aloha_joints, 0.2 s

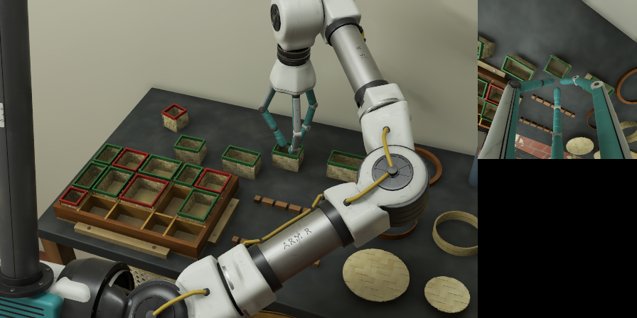R joints 141 52 -99 84 -72 107 -51, 622 -276 76, -1 1 -100, -10 -99 -1, 15, tips 0 -14 199, 12 7 199, -12 7 199. Torso joints 108. Base. Camera -355 -498 920, 71 24 -66, 29 -96 -4
[2.467, 0.912, -1.727, 1.462, -1.265, 1.865, -0.896, 0.09, 0.000, -0.014, 0.199, 0.012, 0.007, 0.199, -0.012, 0.007, 0.199, 0.108, 0.000, 0.000, 0.000]

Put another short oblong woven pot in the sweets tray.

[2.447, 0.908, -1.738, 1.407, -1.306, 1.849, -0.958, 0.08, 0.000, -0.014, 0.199, 0.012, 0.007, 0.199, -0.011, 0.007, 0.199, 0.108, 0.000, 0.000, 0.000]
